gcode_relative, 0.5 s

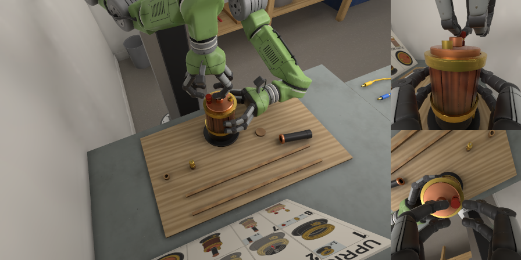R 467 -22 178, 0 0 -100, -47 -88 0, 21, tips 18 -18 131, 18 18 130, -18 18 131, -18 -18 130. L 490 -1 100, 0 -100 -4, -100 0 0, 79, tips 18 45 146, 18 -50 147, -18 -50 146, -18 45 146. Base. Camera 880 -155 620, -58 10 -81, 35 93 -13

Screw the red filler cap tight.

T1 G91 G1 X1.5 Y0.7 Z0.5 A0.0 B0.0 C0.0 S16.7
T1 M100 (thumb) 0.0 1.3 0.1
T1 M100 (index) 0.0 -2.2 0.2
T1 M100 (middle) 0.0 -8.8 0.1
T1 M100 (ring) 0.0 8.7 0.1
T2 G91 G1 X0.0 Y0.0 Z0.0 A0.0 B0.0 C0.0 S64.1
